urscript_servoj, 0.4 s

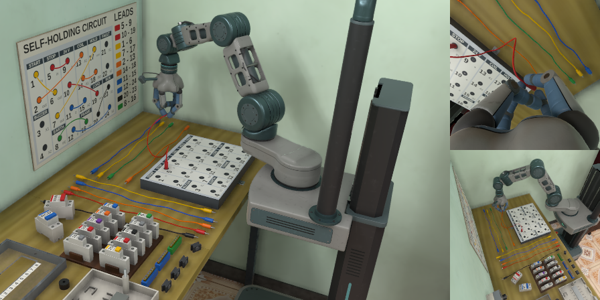R joints 24 -2 27 92 -6 61 75, 605 -206 107, 1 5 -100, -4 -100 -5, 0, tips 0 28 121, 11 0 156, 0 43 158, -10 0 157. Torso joints 587. Base. Camera -161 1314 870, 29 -83 -47, -93 -36 6
servoj([0.4247, -0.0412, 0.4703, 1.6093, -0.0978, 1.0684, 1.3119])
rq_move(255)
set_thumb([0.000, 0.028, 0.121])
set_index([0.011, 0.000, 0.156])
set_middle([0.000, 0.043, 0.158])
set_ring([-0.010, 0.000, 0.157])
set_torso([0.587])
set_base([0.000, 0.000, 0.0000])

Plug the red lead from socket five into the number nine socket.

servoj([0.4467, -0.1816, 0.3353, 1.8065, -0.0430, 1.0219, 0.8103])
rq_move(254)
set_index([-0.003, 0.000, 0.149])
set_ring([0.004, 0.000, 0.149])
set_base([0.000, 0.000, 0.0002])
